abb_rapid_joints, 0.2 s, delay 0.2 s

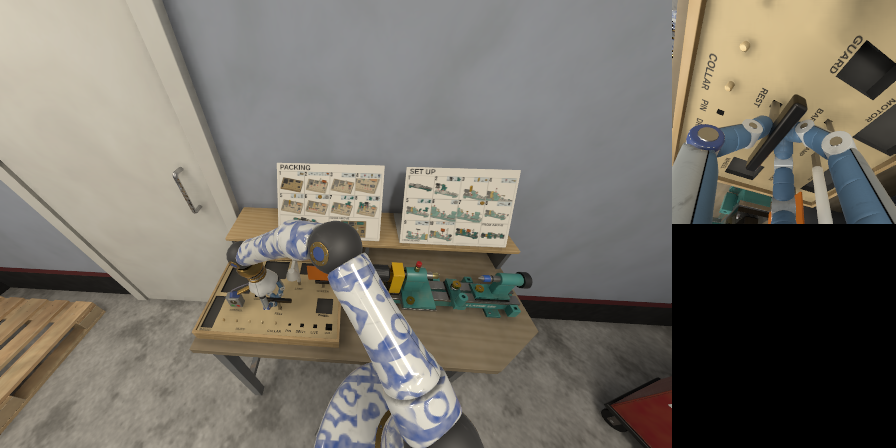R joints -34 54 31 80 -39 62 75, 416 394 99, 7 -17 -98, 100 2 7, 5, tips 0 -20 146, 6 2 146, -5 2 146. Torso joints 579. Base. Head 4 42. Camera 24 157 810, 74 5 -67, 7 -100 0
MoveAbsJ [-33.5,54.2,30.6,80.1,-38.6,62.3,75.2], vmax, fine, tool0;
g_MoveTo 4.8;
Set_thumb [0.0,-20.1,145.9];
Set_index [5.6,2.3,145.6];
Set_middle [-4.6,2.2,146.2];
Set_torso [579.1];
Set_base [0.0,0.0,0.0];
Set_head [3.9,42.0];

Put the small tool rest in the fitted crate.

MoveAbsJ [-33.6,54.5,30.5,80.0,-38.7,62.1,75.3], vmax, fine, tool0;
g_MoveTo 11.6;
Set_thumb [0.0,-1.8,136.6];
Set_index [-15.6,-9.6,128.6];
Set_middle [18.4,-10.8,127.3];
Set_base [0.1,-0.1,0.0];
